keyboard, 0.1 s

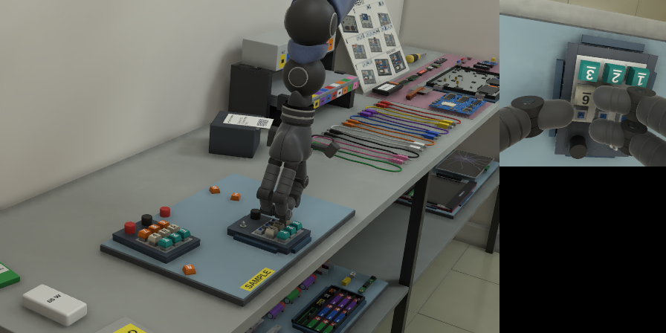R 104 599 1282, -6 99 -10, -44 -12 -89, 13, tips 0 -19 159, 15 17 160, -15 17 160. Base. Camera 654, 3 37 93, 100 -7 0

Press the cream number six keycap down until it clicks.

> d1 f1 w1 q9
